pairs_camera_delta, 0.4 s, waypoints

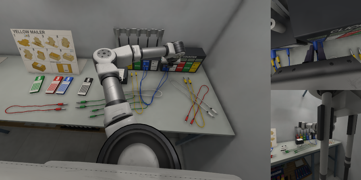R 224 -179 740, 4 11 99, 100 4 -5, 13. Base. Head 4 54. Camera 579, 0 -59 -81

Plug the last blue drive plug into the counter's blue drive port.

position x=+1 y=-12 z=+10 rotation rx=+2.0 ry=+0.0 rz=+0.0 grip=-13 | head pan=-0.2 tilt=-0.1
